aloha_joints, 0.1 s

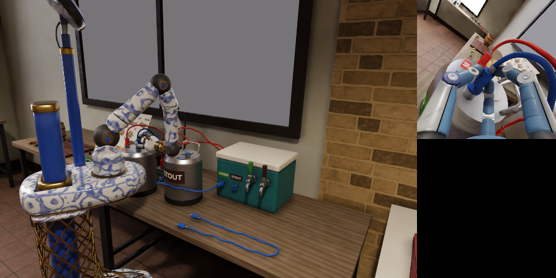R joints 2 42 2 135 60 89 -94, 243 218 314, -49 87 -2, 87 48 13, 21, tips 0 -15 150, 15 13 147, -15 15 148. Torso joints 575. Base. Camera -65 -1329 752, 41 87 -26, 91 -42 1
[0.042, 0.739, 0.041, 2.357, 1.050, 1.553, -1.647, 0.15, 0.000, -0.015, 0.150, 0.015, 0.013, 0.147, -0.015, 0.015, 0.148, 0.575, 0.000, 0.000, 0.000]

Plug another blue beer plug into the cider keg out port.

[0.034, 0.758, 0.033, 2.351, 1.051, 1.545, -1.606, 0.04, 0.000, 0.020, 0.126, 0.014, -0.008, 0.141, -0.006, -0.012, 0.137, 0.575, 0.000, 0.000, 0.000]
